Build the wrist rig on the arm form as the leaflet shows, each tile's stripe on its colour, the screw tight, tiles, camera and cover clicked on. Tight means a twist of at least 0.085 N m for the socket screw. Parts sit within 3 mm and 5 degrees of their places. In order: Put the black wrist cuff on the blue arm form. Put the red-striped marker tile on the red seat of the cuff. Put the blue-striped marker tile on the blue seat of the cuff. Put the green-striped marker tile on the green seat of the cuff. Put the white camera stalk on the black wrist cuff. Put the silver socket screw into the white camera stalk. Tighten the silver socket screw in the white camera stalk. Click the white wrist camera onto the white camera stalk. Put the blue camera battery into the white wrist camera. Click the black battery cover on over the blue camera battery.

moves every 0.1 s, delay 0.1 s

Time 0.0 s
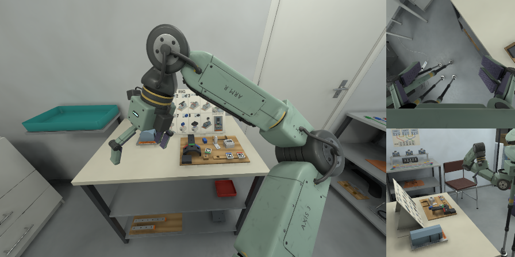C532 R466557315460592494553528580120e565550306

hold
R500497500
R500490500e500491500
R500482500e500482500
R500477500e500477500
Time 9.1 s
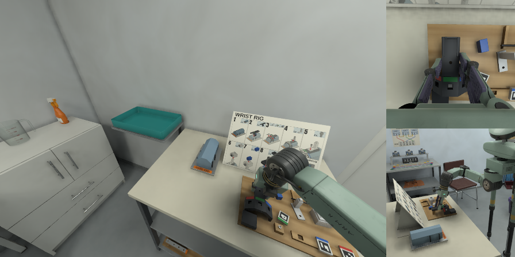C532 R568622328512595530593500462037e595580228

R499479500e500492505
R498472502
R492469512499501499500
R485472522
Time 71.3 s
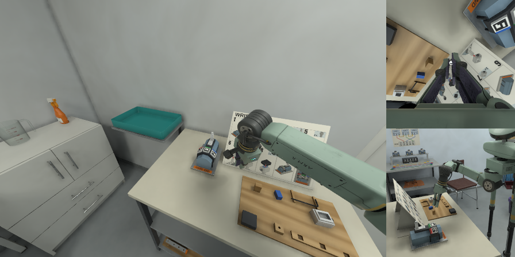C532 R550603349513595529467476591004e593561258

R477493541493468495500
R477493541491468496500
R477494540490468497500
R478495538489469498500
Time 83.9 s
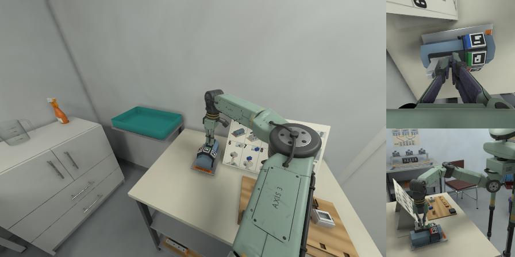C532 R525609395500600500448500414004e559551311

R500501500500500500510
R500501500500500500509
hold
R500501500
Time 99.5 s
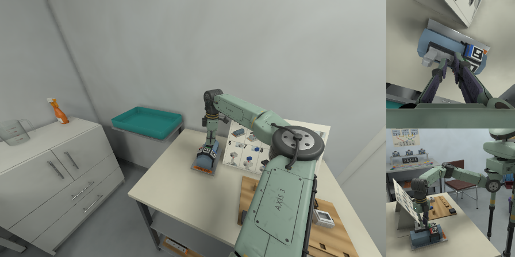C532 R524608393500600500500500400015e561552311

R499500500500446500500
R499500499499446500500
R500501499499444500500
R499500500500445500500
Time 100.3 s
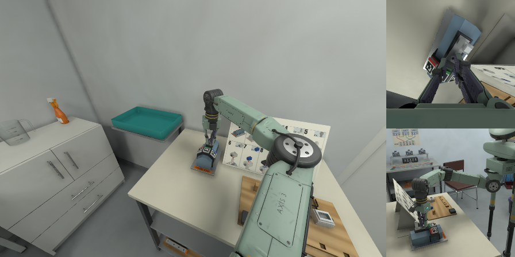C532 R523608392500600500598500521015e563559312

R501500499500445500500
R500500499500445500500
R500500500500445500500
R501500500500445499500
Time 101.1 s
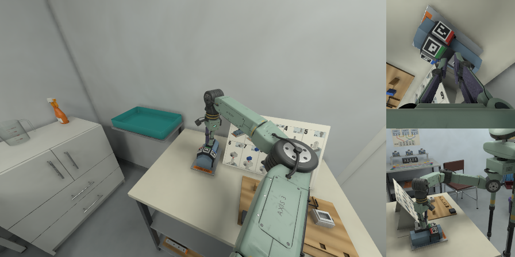C532 R524608392500600500468500595015e564563312

R501500501500446500500
R501500502500444500500
R501500503500445500500
R501500505500448500500
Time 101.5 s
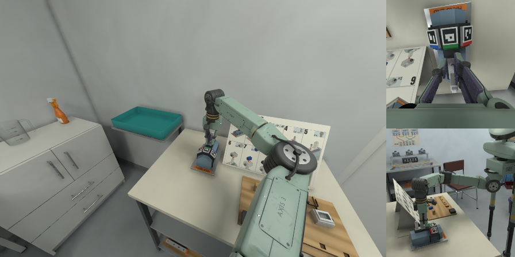C532 R524608392500600500408500540015e564565313

R502500505500458499500
R501501505500472499500
R501504503500486500500
R501506501
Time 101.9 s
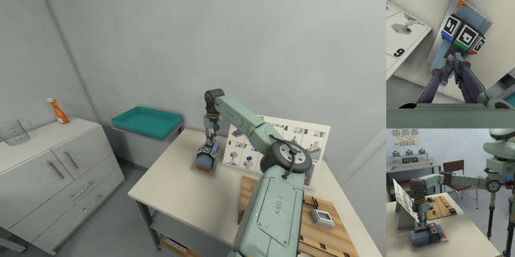C532 R525608394500600500401500486015e562566314

R501504500500499500500
hold
hold
R500500501500501500485
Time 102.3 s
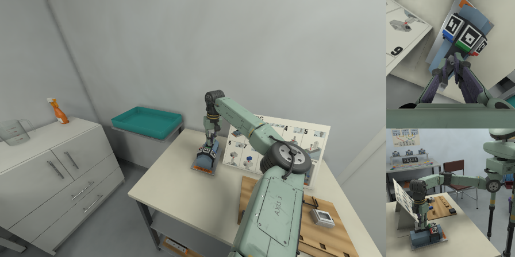C532 R525609394500600500401500484015e563567314

hold
hold
hold
hold
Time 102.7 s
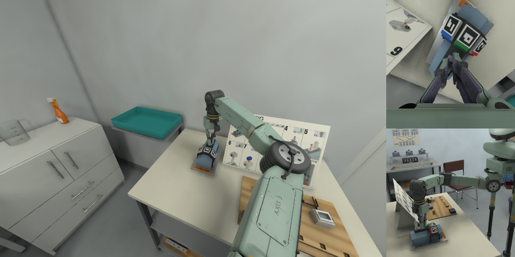C532 R525609395500600500401500485007e562567314

hold
hold
hold
R500501500500511500500
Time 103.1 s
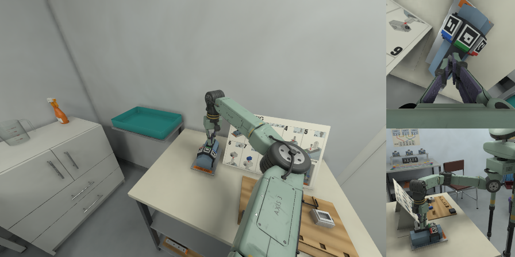C532 R525609395500600500401500485006e562567314

R500501499500524500500
R500501499500538500500
R500501499500549500500e500501501
R500501499500553500500
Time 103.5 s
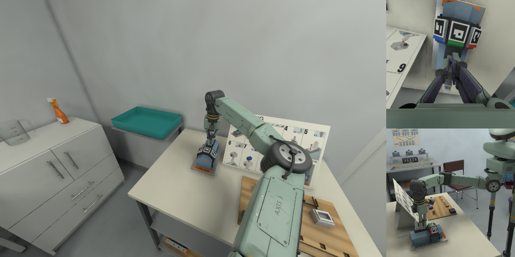C532 R525609394500600500404500529005e563566314

R499501499500554500500
R499501499500556500500
R499501500500555500500
R499501500500556500500
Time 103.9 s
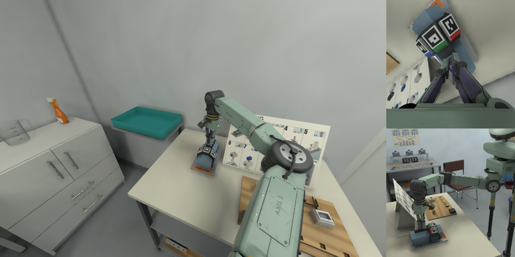C532 R525609394500600500457500590004e563566314

R499501500500554500500
R499501500500554500500
R499501500500555500500
R499501501500556500500
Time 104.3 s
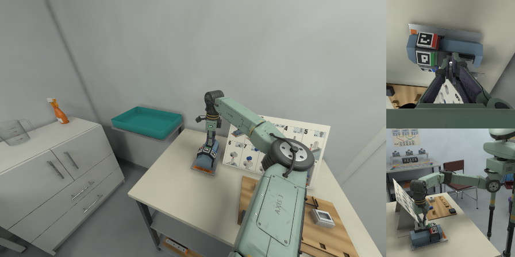C532 R525609394500600500538500593004e562564314

R500501501500555499500
R500501501501555499500e500498500
R500501501501556500500
R500501501500554500500
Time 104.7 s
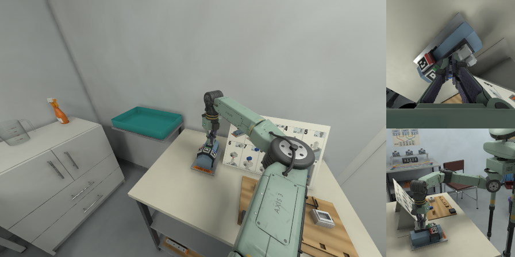C532 R524610394500600500590500543004e562562314

R500501501500556500500
R501501501500555500500
R501501501500555500500
R501501501500553500500
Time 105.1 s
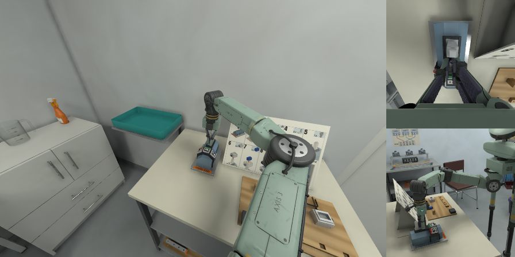C532 R524610395500600500592500461004e562560313

R501501501500552500500
R501501501500547500500
R501501501500542499500
R501501501500532499500
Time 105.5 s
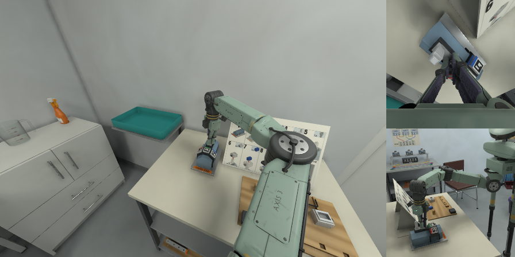C532 R524610395500600500533500405004e561558313

R501501500501526500500
R501501500501517500500
R501501501500510500500
R501501501500505500500
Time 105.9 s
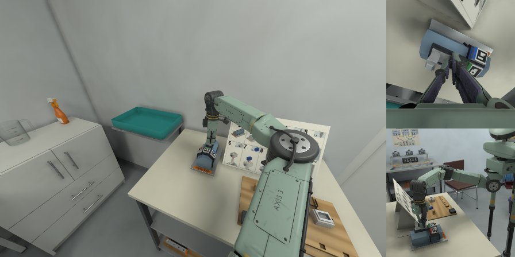C532 R525610395500600500500500400005e561556312

R501501501500502500500
hold
hold
R500501501500496499500
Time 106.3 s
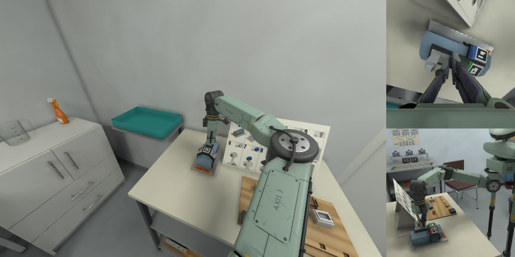C532 R525610395500600500497500400005e561556312

R500500501500493499510
R500500500500495500500
hold
hold
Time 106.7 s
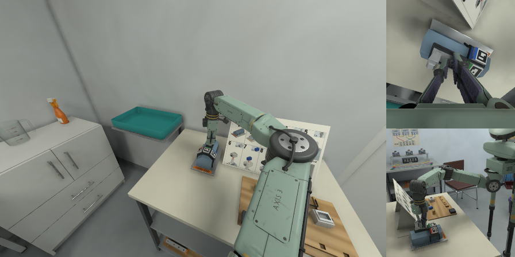C532 R525609395500600500503500400013e561556312

hold
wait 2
R500495499
R500489499
R500478500
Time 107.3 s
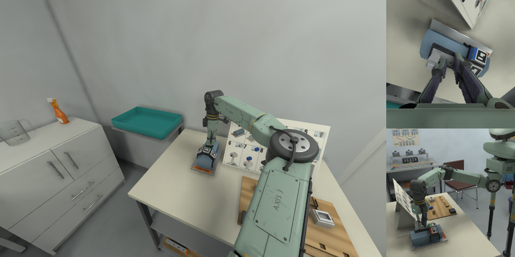C532 R525609395500600500503500400016e561556312

R500471500
R502472497500499500500
R507476494501498500500
R518483485502494499500
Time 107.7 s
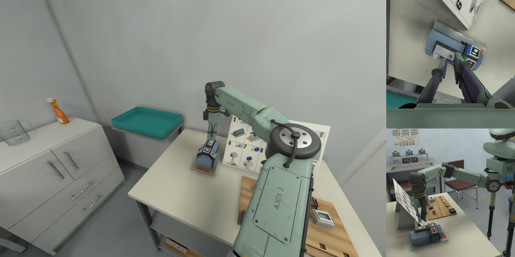C532 R525598394500600500504500400016e559551311

R528489476504488499500
R535495470507479497500e539500458
R537499467510472494534
R536503468509469492500
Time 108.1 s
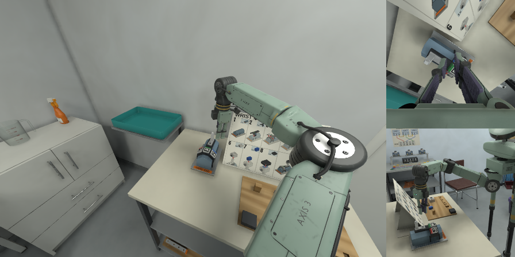C532 R536592385502600508523507403016e570548299

R535504470507468491500
R535505470506468489500
R535505470504469488500
R536506469501468487500
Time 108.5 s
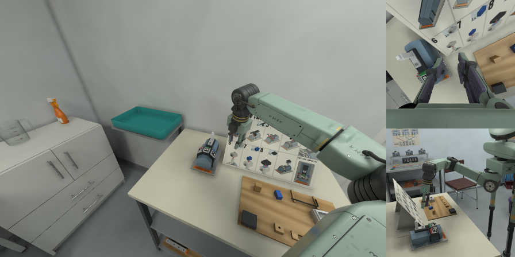C532 R552594371509597524567512426037e585550276

R536507469499468486500
R536507469497469486500
R535507469495470486500
R536508468492469487500
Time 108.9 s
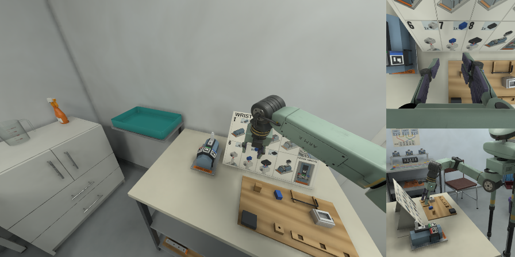C532 R567596357516594530594495466050e591555257

R536509468490468488500
R535509468488468490500
R535509468487469491500
R534509469487469494500
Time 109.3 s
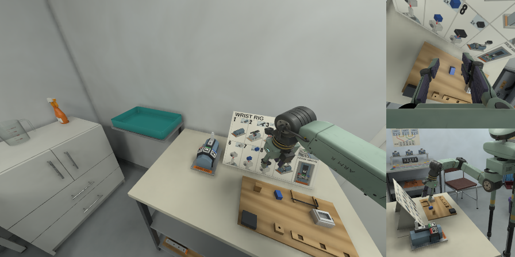C532 R581600345520594527597477509050e593559241

R534510469486468496500
R533511469486468498500e501513483
R534511469486468501500
R533512469487468503500
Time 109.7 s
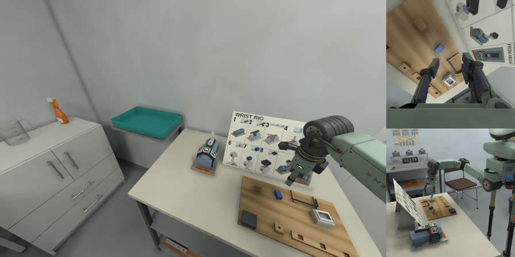C532 R598605329516598515575478562050e593564231

R533514469489468505500
R532516471491473505500
R531518472493478505500e498503489
R525519477496485504500e497497489
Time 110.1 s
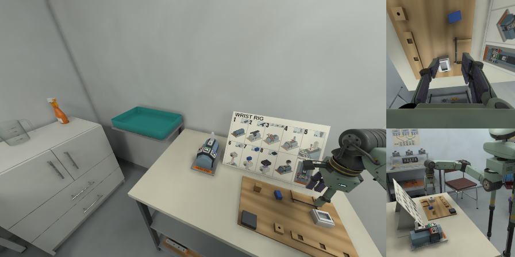C532 R611610317505600505544493589050e593569226

R517519484498492502500e498501491
R509515492e499504494
R503510497
R501505500
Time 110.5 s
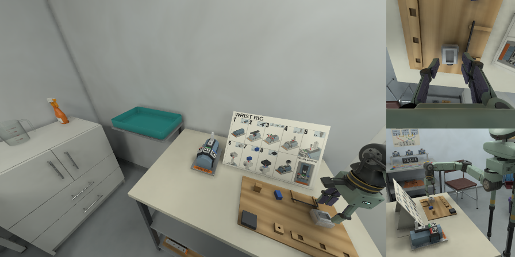C532 R620619308500600500527500596050e593569223

hold
hold
hold
hold
R499499500500503500503
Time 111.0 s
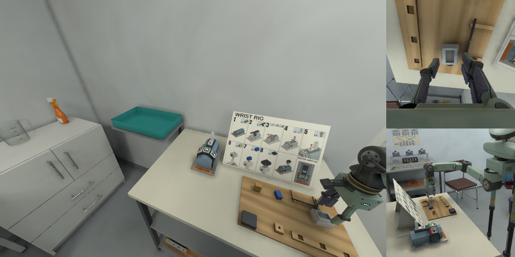C532 R621620308500600500527500596050e593570223

R500498500500506499500
R500497500500512498500
R500497500500518498500
R500497500500525497500
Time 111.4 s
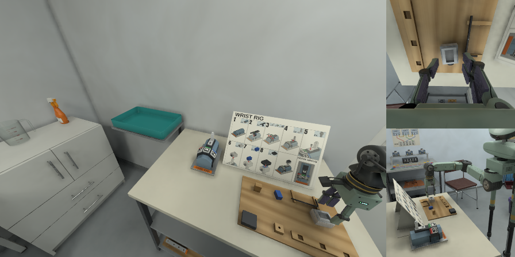C532 R621619308502600500540499592053e592569222

R500498500500530497500
R499498500500532496500
R499497500501534496500
R499497500502534496500
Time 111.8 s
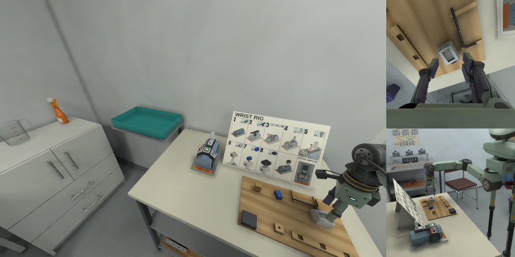C532 R620618308507600498576496565053e592565222

R500497500502534496500
R500497500503533495500
R499498500503533495500
R498498500504534495500
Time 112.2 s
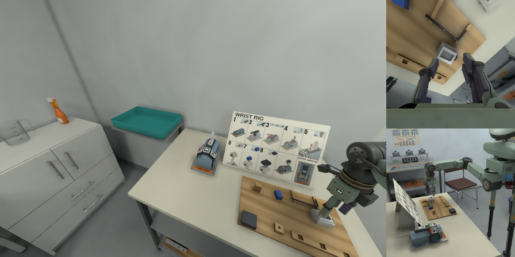C532 R620617308513599497598488518053e591562222

R499498500504533495500
R499498500504533495500
R498498500505533495500
R498498500506533495500e499497500
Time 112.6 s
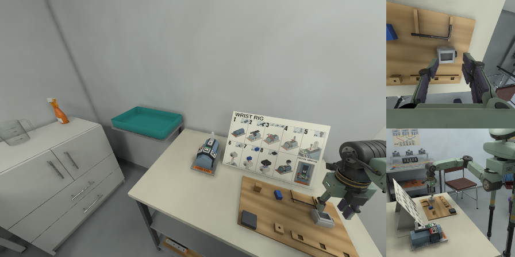C532 R620616308518598495593481468053e590558222

R498498500506534495500
R498499501506533494500
R498499501507533494500
R498500500508533494500
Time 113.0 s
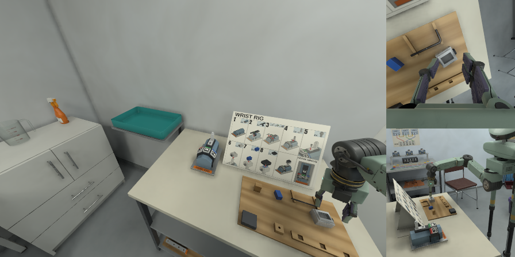C532 R619615308524597494563480425053e590556223

R498500500508532494500
R498501500508532494500
R498502501508532494500
R499502500508529495500
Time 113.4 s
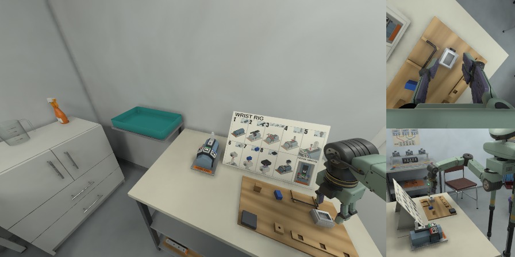C532 R618616308529595492517487402053e589553223

R500502500508526495500
R500503500506521496500
R500503500505516497500
R500503500503510498500
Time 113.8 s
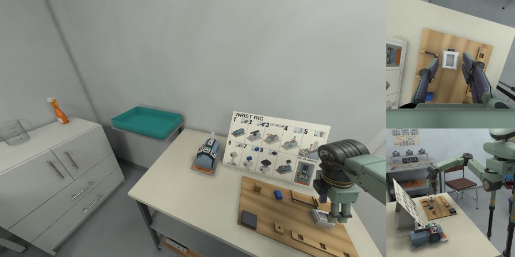C532 R618617308532594491480497402053e589552224

R500504500502505499500
hold
hold
R500500500
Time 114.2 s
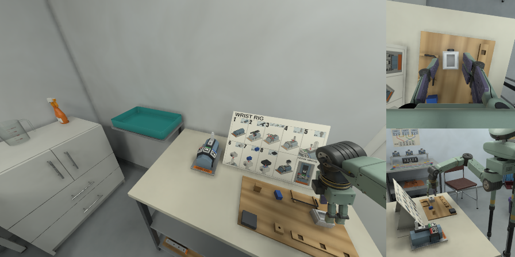C532 R618618308533594491473500404053e589553224

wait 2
R500499500499497500497
R500498500498494501500
R500498500496489502500
R500498500494483504500
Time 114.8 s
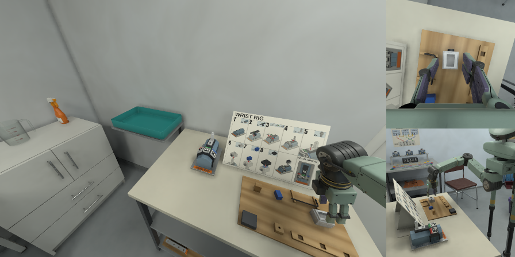C532 R618617308533594491480498402053e589552224

R500498500493476505500
R500498500492472506500e502506498
R500498500491469506500
R500498500492468506500
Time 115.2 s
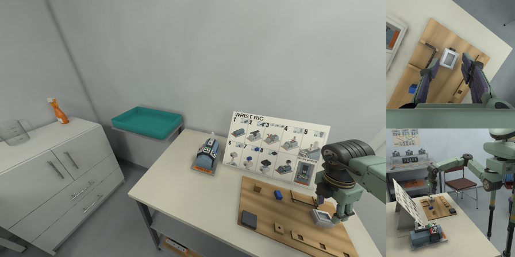C532 R618617308528596492518486403050e589554224

R500498500492468506500
R501498500492468506500
R501499500493467506500
R502499499494466506500
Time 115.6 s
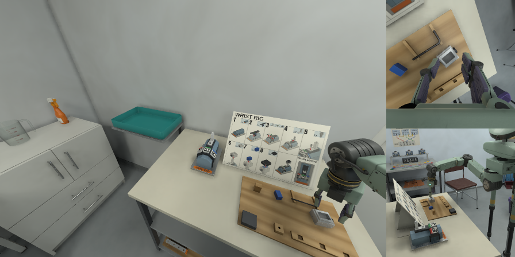C532 R618616308524597493558480421050e589555223

R502499499494466506500
R502500499494467505500
R501501499495468505500
R501501499495467505500
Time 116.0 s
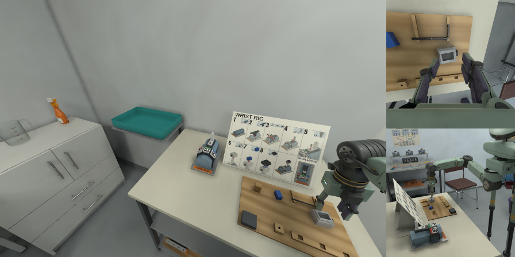C532 R619616308518598495593482468050e590557222

R501501499495466505500
R501502500496466505500
R501503500497467505500
R501503499497466505500
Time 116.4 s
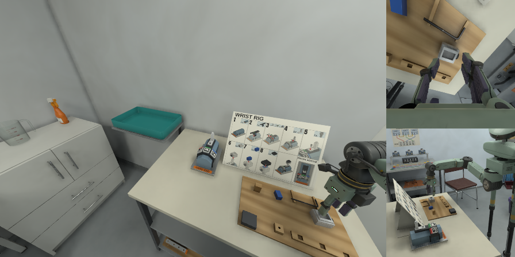C532 R619616308512599497598489519050e591560222

R501502499497466505500
R500502500498467504500
R500502501499467504500
R500502500499467504500
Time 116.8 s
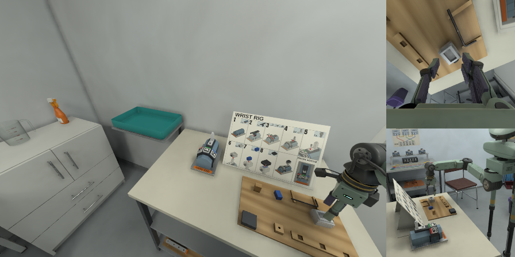C532 R619617307507600498575496565050e591564222

R500502500499470504500
R500502500499473503500
R500502500500478502500
R500503500500483502500
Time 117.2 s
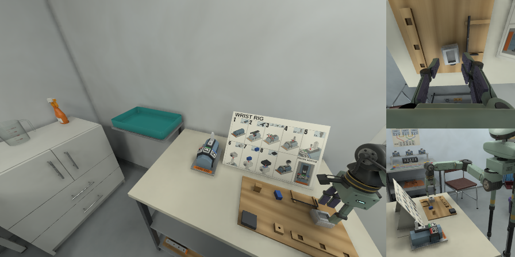C532 R619618307502600499540500592050e592567222

R500504500500489502500
R499504500500494501500
hold
R500501500
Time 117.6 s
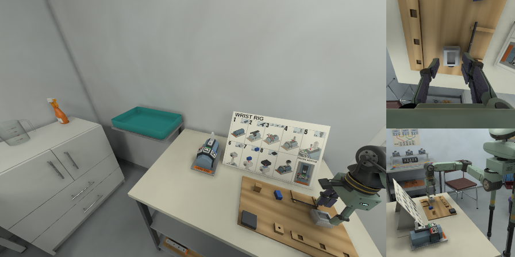C532 R619620307500600499527501596050e592569222

hold
hold
hold
R500498500500503499503
R500498500500506499500
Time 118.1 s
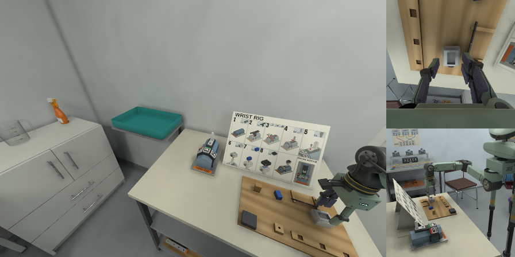C532 R619620307500600499527501596050e592569222

R500498500500512499500
R500498500500519498500e500499501
R500497500500525497500
R500498500501529496500
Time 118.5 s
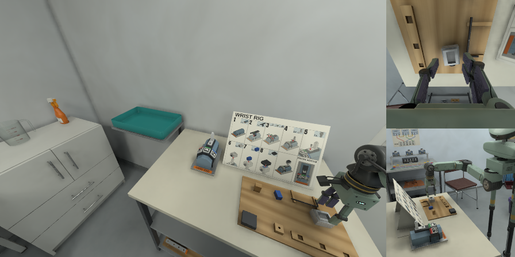C532 R619619307502600499544500590053e592568222

R500498500501532496500
R500497500501534496500
R500497500502534496500
R500498500502533495500
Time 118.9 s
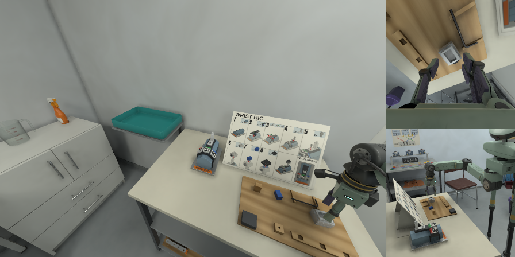C532 R619618307507600498580495559053e591564222

R500498500503533495500
R500497500503533495500
R500497500504534495500
R499498501504533495500
